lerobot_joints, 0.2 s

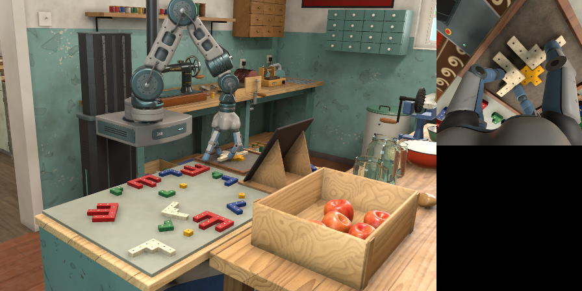R joints 34 -82 18 134 0 28 48, 386 116 45, -1 0 -100, 100 -1 -1, 32, tips 0 -25 157, 98 0 156, 0 25 157, -109 0 150. Torso joints 590. Base. Camera 1306 -1052 507, -61 74 -28, 77 64 3
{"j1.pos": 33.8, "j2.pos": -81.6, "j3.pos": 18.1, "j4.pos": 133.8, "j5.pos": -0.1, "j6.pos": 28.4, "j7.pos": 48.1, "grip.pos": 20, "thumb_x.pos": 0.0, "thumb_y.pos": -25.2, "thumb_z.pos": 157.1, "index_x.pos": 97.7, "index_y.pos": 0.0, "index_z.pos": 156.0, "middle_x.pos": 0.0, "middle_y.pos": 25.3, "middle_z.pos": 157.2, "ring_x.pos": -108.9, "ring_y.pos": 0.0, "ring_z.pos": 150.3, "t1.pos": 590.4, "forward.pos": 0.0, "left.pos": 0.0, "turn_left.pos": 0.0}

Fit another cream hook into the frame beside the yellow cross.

{"j1.pos": 33.9, "j2.pos": -81.5, "j3.pos": 18.2, "j4.pos": 133.9, "j5.pos": -0.1, "j6.pos": 28.2, "j7.pos": 47.9, "grip.pos": 11, "thumb_x.pos": 0.0, "thumb_y.pos": -18.7, "thumb_z.pos": 154.6, "index_x.pos": 97.5, "index_y.pos": 0.0, "index_z.pos": 156.1, "middle_x.pos": 0.0, "middle_y.pos": 15.0, "middle_z.pos": 153.0, "ring_x.pos": -109.1, "ring_y.pos": 0.0, "ring_z.pos": 149.8, "t1.pos": 590.4, "forward.pos": 0.0, "left.pos": 0.0, "turn_left.pos": 0.0}
